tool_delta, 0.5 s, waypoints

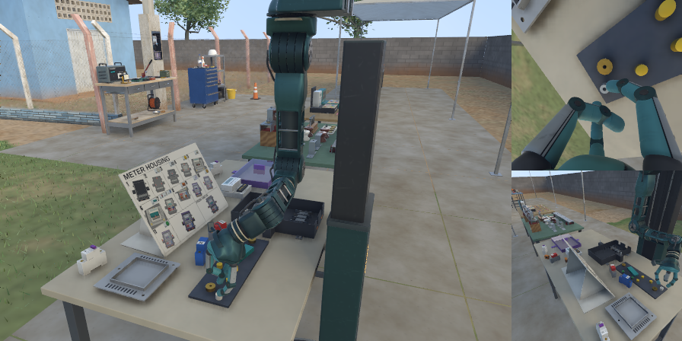R -108 591 758, -29 96 -3, 95 30 11, 37, tips 0 29 106, 22 13 152, -22 13 152. Base. Camera 646, 0 34 94, 100 0 0

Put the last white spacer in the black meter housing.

R501508525500500500500t500500500i500500500m500500500 B500500500
